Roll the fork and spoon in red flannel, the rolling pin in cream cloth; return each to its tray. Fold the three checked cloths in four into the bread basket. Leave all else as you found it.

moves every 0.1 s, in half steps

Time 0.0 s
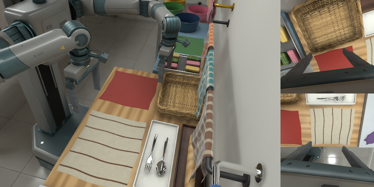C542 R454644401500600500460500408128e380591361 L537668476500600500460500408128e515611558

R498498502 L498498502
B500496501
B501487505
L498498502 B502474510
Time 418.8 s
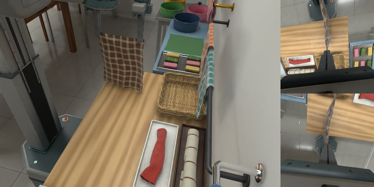C542 R453623489498600493475493403002e472546412 L503622475498600494525507597002e502532562

R486540457 L484540458
R485544448 L484544450498500500500
R481548444 L483548446
R481550442 L483550444
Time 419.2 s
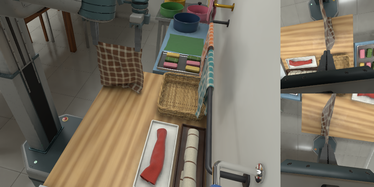C542 R451631480499600493475493403002e470552404 L501631467498600493525507596002e503538554

R481552440 L483550444
R481552440498500502500 L481552442498500500500
R480554436494500501500 L480554436494500499500
R478556434492500503500 L480556432492500501500
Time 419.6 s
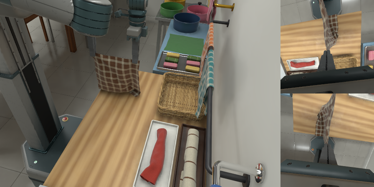C542 R448639471498600492475492404002e467558395 L498639458498600492525508596002e504545544

R478558430490500503500 L480556430490500501500
R478558428490500503500 L478556428488500503500e493554445
R479556426488500503500 L477554426488500503500e493548449
R477552424488500503500e478520456 L477552424488500503500
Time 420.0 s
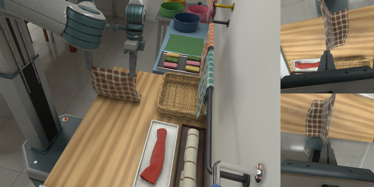C542 R445651457496599485475485404002e463564387 L495650444496599485525515596002e503554535

R475550417486500503500e476518456 L475552417486500503500
R474550411486500503500e472514451 L474550411484500503500
R472550407484500505500 L472550407482500502500
R474546407484500505500 L474544409482500502500
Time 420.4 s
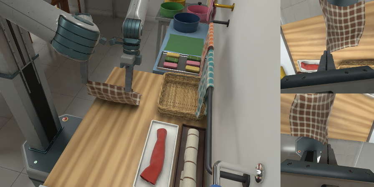C542 R441658444494597478476477406002e458567379 L491658431494597478525523594002e500563525

R477536420484500503500 L477538422484500503500
R482528438488500503500 L482528438488500503500
R487516463492500501500 L487514463492500501500
hold
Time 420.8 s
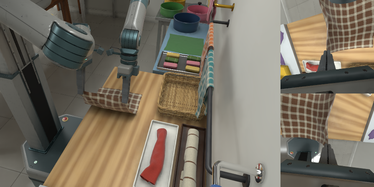C542 R438664431492595471476470408002e454570373 L488664418492595471524530592002e497570518

hold
hold
hold
hold
R500498504 L498500504
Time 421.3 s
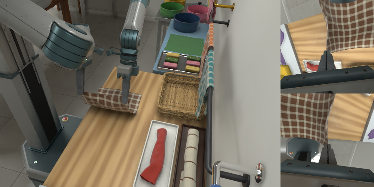C542 R438664431492595470476469408002e454570373 L488664418492595470524531592002e497571518

hold
R500498504
L500498504
hold
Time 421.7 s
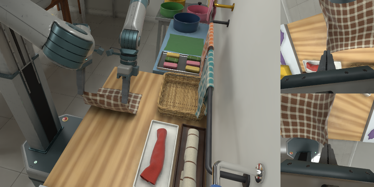C542 R438664431492595471476469408002e454570373 L488664418492595470524531592002e497571518

hold
hold
R489498485 L489498485
R479498466 L479498466
R472498453e472488455 L470498451
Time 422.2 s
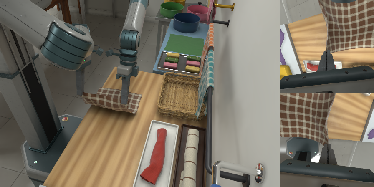C542 R437664429492595470476469408002e453570371 L487664416492595470524531592002e496571516

R470498451e472486455 L468498449
R475498462 L475496462
R486500479498500500500 L486498481498500500500
R497500510494500501500 L499498510494500501500
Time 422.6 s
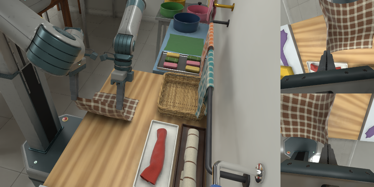C542 R433664422492595471476470408002e449568365 L482664409492595470524531592002e494572509

R509500537490500503500 L509500537490500501500
R516500564486500505500 L518500564486500503500e523506580
R523502578484500505500 L523502578484500505500
R525504583482500504500 L525504583483500507500
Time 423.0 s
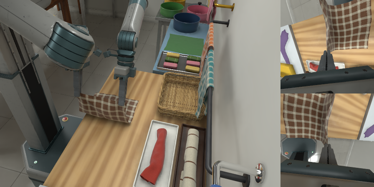C542 R435665428491593465477464410002e456571378 L485665415492593465524536590002e497573521

R523508580484500503500 L523508580483500507500
R521516576484500503500 L519516574484500505500
R522528570484500503500e528530607 L520528570482500504500
R522542566484500503500e521534606 L520540566482500504500
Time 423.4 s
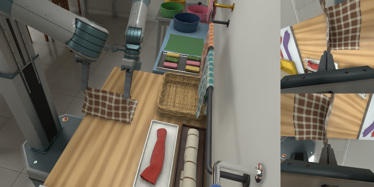C542 R439667442488589455478454414002e463577397 L489667429489589456523546586002e498577540

R520552564484500505500 L520552564482500504500
R520556562484500505500 L520556562484500505500
R519558560486500503500 L520560562484500505500
R517560560486500503500 L519560560486500505500
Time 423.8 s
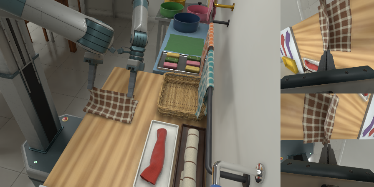C542 R443677454485582445479443420002e464585416 L493677441486583446521556580002e495585554

R515562556488498501500 L517562558486500503500
R513560551488498501500 L514560549488500501500
R512554543490500501500 L510556543488500501500
R509546535492500501500 L509546535490498501500
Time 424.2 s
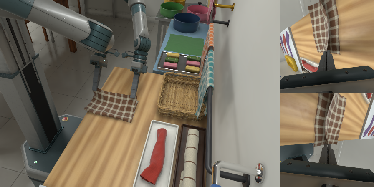C542 R446688464484578439480437425002e461593431 L496688450484578439520563575002e489594564

R506538525494500501500 L504538526492498501500e476534518
R503524514 L503522514e487520507
L499510506
hold
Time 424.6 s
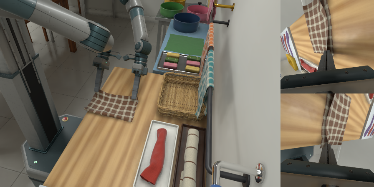C542 R447693467483576437481434427002e458597438 L497693454484575436519566573002e486598566

hold
hold
hold
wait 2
R496500496 L496496496
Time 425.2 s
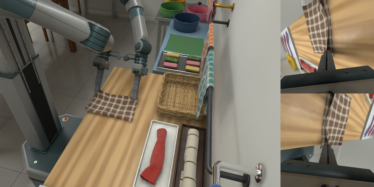C542 R447693467483576437481435427002e458597437 L497693454484575436519566573002e486598567

L497496494
L497496494500502500500
hold
hold
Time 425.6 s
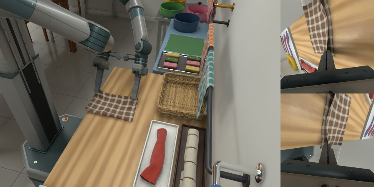C542 R447693467483576437481435427002e458597437 L497693453484575436520566573002e486598566

hold
R498506502 L498506502
R496512504500500500510 L498512504500500500510
R496508502500500500507 L496510502500500500507
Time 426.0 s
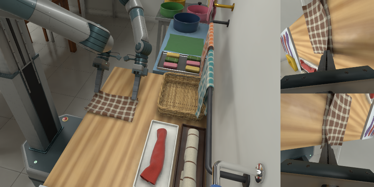C542 R447694467483576437481435427006e458598438 L497694454483575436520566573006e486599566

R494500495500500500509 L494500495500500500509
R495494493 L497492492
R497492492500500500504 L497490492500500500503
R498492496 L496492496
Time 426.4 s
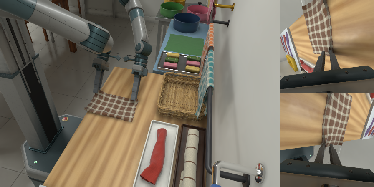C542 R447694466483576437481435427019e458598437 L497694453483575436520566573018e486599565

R498490500500500500503 L498490500502500500503
R499482510502500498500e510484505 L499480510504498498500
R502470520504500498503 L502468518506500499503
R506464523508500497500 L504464524508500497500
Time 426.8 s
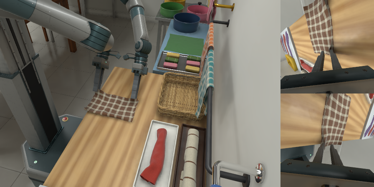C542 R447691468484576438481435426025e459596437 L497691455484577438519564574024e487596567

R504464520510498497500 L504464524508500497500
R501470510510494499500 L500472522510496499500
R498478498508490499500 L494478522510490499503
R495484488508484501500 L488482519510482499500e513466511
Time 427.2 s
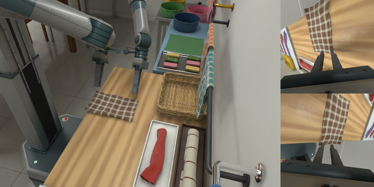C542 R448686470486580442482440422025e461592435 L498686459486580442518560578027e490590570

R494486481510476501503 L480484520510476501500
R492486475510470501500 L476486520508470501500
R493488471510464501500 L470488519508464501500
R493488469508460501500 L466488519508460501500
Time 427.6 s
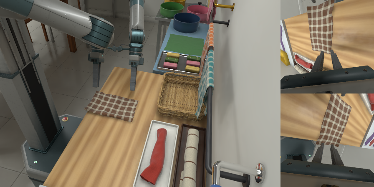C542 R447684467495583445496445417028e463589430 L495684463495583445505556583027e489588574

R491490467508458501500 L466490521508456501503
R491492465506456501500e512472477 L466492521508454501500
R491492465506456501503 L466492519506454501500
R491494467506456501500 L464492517506454499500
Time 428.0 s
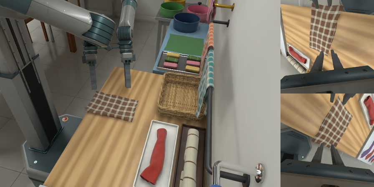C542 R446683461509586449518448416031e465584426 L489683466509586449483552584030e482597580

R491494467504458498500e503490470 L464494517504456498500
R491496467502460498500 L463496515502460498500
R491498467500464496504 L465498511500464498504
R493500469500466496500 L463498507498466498500
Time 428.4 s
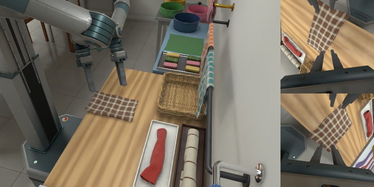C542 R445682455522587455538450422035e466582422 L483682469521586454463550578030e474606582

R493500467498466496500e498502480 L461500505498468496506
R493500465497466494500e496506480 L460500500494468495500
R491500463495466491505 L460500498492468495500
R491500461495466491500e492512481 L458500494490468495500
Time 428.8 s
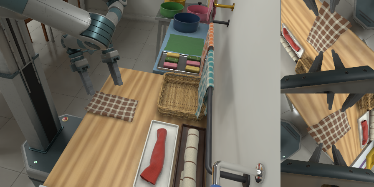C542 R444683450534585459551447432040e465583419 L477682470532585457450553568036e466615582

R491502463495466491503e488520473 L457502492490470495504
R491502465493466491500e486524473 L453504492490470495500
R493504469493466489503e477538462 L453504492490470495500
R492504473493466489500e467550445 L451504492491470493500
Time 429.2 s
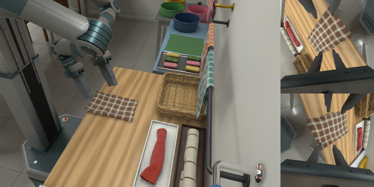C542 R443683444546581465561442446046e463587415 L469683468541581459440558555040e456625579

R494504479493466489504e456558428 L450506494491470491504
R493506485495466489500e448560427 L446506493491468491500
R493506493495466488505e444560429 L444508497491468491504
R490512499495464488500e436564430 L434512500493466489500
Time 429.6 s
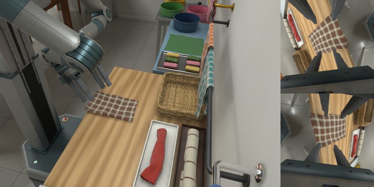C542 R442684441557577472567437461055e455598403 L461684467552577463434564539048e443635575

R486516505495462486505e428566429 L425518503495462488503
R481522508495464486500e424564433 L421522505495462486500
R479526508495468486500e423560443 L429528506495466486500
R483534507495476488500e430554455 L447538505495476488500
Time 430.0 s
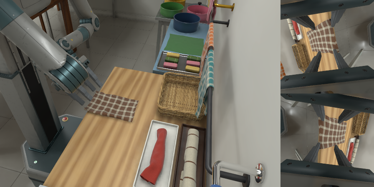C542 R440688442568572483568430477060e442609391 L448688468565571473432570522051e425643568

R488544505497486490500e437548468 L469546505497486490500
R493550505499494492500e440546476 L486552503497494492500
R496550504499498494500e443540481 L494550503499498494500
R498536502e459528488 L498536502
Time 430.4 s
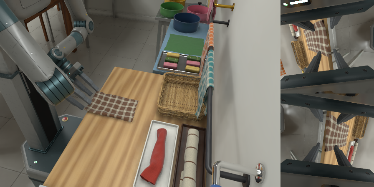C542 R438695443572568486566427482060e431617387 L444696468570567477435574517051e418646566

hold
L498504500500502500500
hold
R498498502
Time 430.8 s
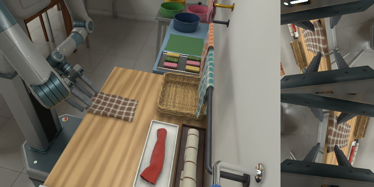C542 R438699443573567486565426483060e429619386 L444699468571567476435574517051e418646566

hold
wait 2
L500500502
R498498504
hold
